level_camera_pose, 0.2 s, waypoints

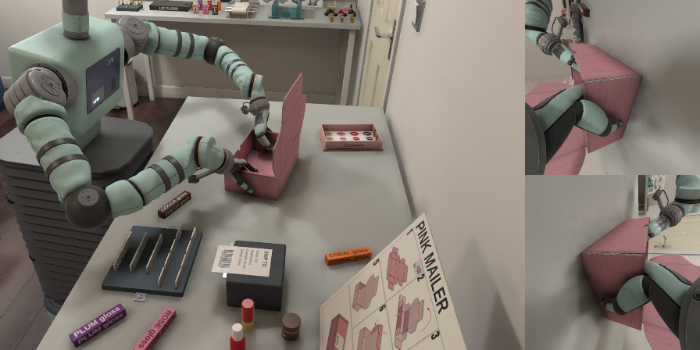R -18 704 969, 57 80 -20, 33 0 94, 15, tips 11 25 104, 17 50 103, 4 55 104. L 48 699 1179, 62 77 -11, 28 -9 96, 4, tips 12 -32 103, 17 -48 104, 3 -49 103. Base. Camera 726, 1 56 83, 100 -1 0
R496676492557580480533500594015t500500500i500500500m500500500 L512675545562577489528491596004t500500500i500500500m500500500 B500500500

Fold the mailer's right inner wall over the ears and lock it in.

R496676492557580480533500594000t503507499i500501501 L513675545562577489528491596000t504477490i500514494m500504499
